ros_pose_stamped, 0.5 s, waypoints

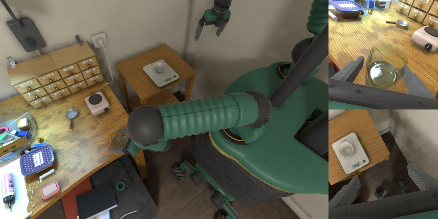R 479 -136 1045, 25 -11 -96, -39 -92 0, 110. L 430 501 784, 75 43 -50, 50 -87 0, 88. Base. Camera 5 598 1580, 42 -40 -82, -67 -75 2
right_pose: {position: {x: 0.4795, y: -0.1359, z: 1.0447}, orientation: {x: 0.971, y: -0.196, z: 0.134, w: 0.027}}
right_gripper: {position: 0.1097}
left_pose: {position: {x: 0.4297, y: 0.5005, z: 0.7835}, orientation: {x: -0.838, y: -0.223, z: -0.482, w: 0.128}}
left_gripper: {position: 0.0878}
base: {forward: 0.0000, left: 0.0000, turn_left: 0.000}

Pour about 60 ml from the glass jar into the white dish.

right_pose: {position: {x: 0.4794, y: -0.1358, z: 1.0448}, orientation: {x: 0.971, y: -0.196, z: 0.134, w: 0.027}}
right_gripper: {position: 0.1100}
left_pose: {position: {x: 0.4295, y: 0.5003, z: 0.7834}, orientation: {x: -0.837, y: -0.222, z: -0.483, w: 0.129}}
left_gripper: {position: 0.0541}
base: {forward: 0.0000, left: -0.0001, turn_left: 0.000}
